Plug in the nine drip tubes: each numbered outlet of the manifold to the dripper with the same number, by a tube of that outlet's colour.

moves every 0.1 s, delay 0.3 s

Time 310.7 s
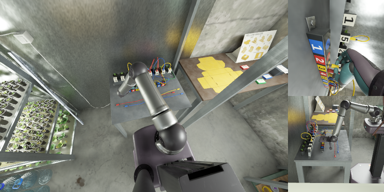C557 R482698411581553525473495596001t515533607i519555609m506545563r490543557l478541552e489593351 E488558

Rt507524483i507473475
Rt508526482i507471473
hold
R501503497500500500500
Rt512522485i506473476
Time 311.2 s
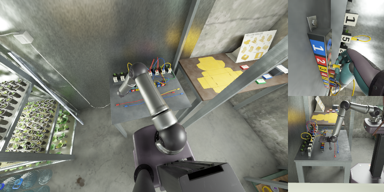C557 R482699411581553525474495596000t511535606i519555609m506545562r490543556l478542551e489594352 E488558

Rt513518489i505477481m500501499r500500499l500500499
Rt514513493i504482486m500501498r499501498
Rt515513494i502487490
Rt515512495i502488491
Ri503485489m500500501r500500501
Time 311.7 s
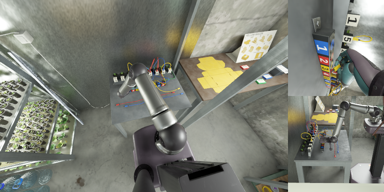C557 R482701410581553525474496596000t503538604i520550608m506545562r490543556l478542550e489595351 E488558

hold
R501497499
R501495499e504499502
R501494499
R502493499t511515492m500499501r500499500l501500501
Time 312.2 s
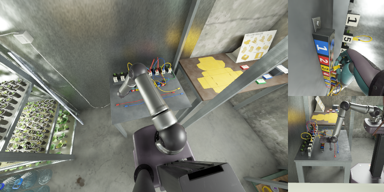C557 R482701410581553525474496596000t506536606i519552609m506546561r490544555l477542550e489595351 E488558

hold
hold
R501498500
hold
hold
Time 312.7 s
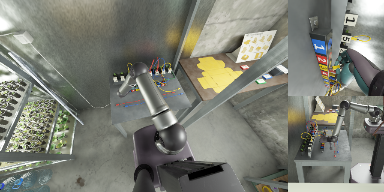C557 R482699410581553525474496596000t507535607i519552610m506545562r490543556l478542550e490593352 E488558

Rt509514493i503484488
Rt509511494i503486490
Rt508510495i502487491
Rt508508496i502488492
Ri502489492
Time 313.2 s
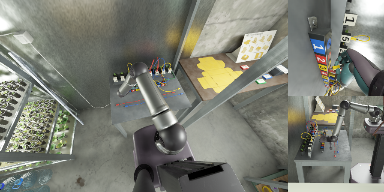C557 R482699410581553525474496596000t507535607i519552610m506545563r490543556l478542550e490593352 E488558

Rt508507497i502490493
Ri501490493
hold
Rt505507496
Ri499491494
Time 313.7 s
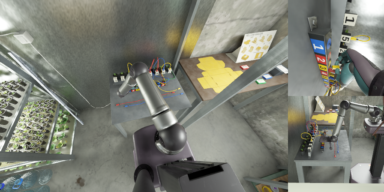C557 R482699410581553525474496596001t510534608i518554610m506545563r490543556l478542550e490593352 E488558

Ri498492495r500500501l500499501
Ri499491495m500500501
Ri502489494
hold
hold
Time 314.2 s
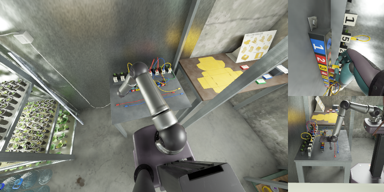C557 R482699410581553525474496596001t512533608i518554610m506545563r490543556l478542551e490593352 E488558

R501498499506500498500l501500501
R501497499511499497500
R500495500516499496500
R500494500518499495500
R500495500518499495500
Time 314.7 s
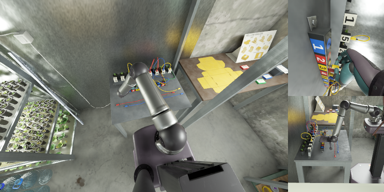C557 R482699410581552526474493596001t512533608i519554610m506545564r490543557l478541552e490593352 E488558

R500495500517499495500
R500496500513499496500
hold
hold
hold
